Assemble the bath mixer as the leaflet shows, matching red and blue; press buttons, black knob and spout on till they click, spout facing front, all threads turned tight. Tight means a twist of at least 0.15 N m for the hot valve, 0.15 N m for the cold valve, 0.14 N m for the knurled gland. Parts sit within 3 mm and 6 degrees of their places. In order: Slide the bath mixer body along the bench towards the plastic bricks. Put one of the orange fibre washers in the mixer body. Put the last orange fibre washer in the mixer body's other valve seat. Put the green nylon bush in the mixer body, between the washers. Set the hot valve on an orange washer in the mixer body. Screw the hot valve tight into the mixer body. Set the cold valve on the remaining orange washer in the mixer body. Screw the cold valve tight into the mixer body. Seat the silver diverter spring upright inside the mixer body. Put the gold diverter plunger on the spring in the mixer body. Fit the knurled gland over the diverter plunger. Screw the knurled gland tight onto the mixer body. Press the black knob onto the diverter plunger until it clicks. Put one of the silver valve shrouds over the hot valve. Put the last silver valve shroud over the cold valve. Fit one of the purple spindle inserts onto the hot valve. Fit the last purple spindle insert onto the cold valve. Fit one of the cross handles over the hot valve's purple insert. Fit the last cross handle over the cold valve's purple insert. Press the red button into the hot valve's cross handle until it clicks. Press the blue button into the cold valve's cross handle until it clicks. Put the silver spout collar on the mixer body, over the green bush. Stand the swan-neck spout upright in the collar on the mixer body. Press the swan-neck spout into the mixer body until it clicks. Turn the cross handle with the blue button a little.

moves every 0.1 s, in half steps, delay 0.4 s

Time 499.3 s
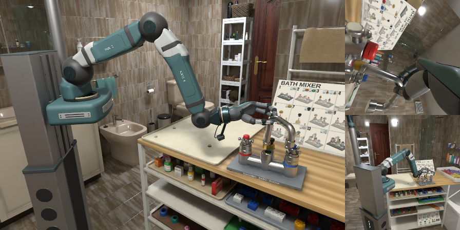C518 R582564433571512431565453560012t517533624i526561626m505560624e485489459

Rt500516495m500494497
Ri498491497
hold
hold
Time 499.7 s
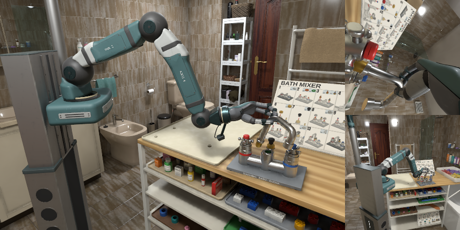C518 R582564433571512431565453560014t515531624i524560625m506561625e485489459

R506494497
R513490493
R515486491
R515486491
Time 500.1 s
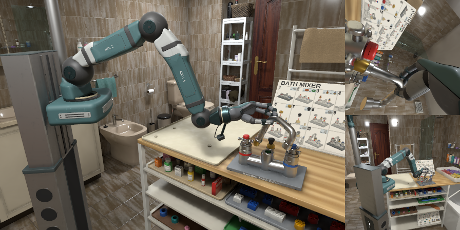C518 R582564433571512431565453560013t515532624i524560625m506560625e485489459

R515486491
R515488489
R515486489498502500500
R515482489
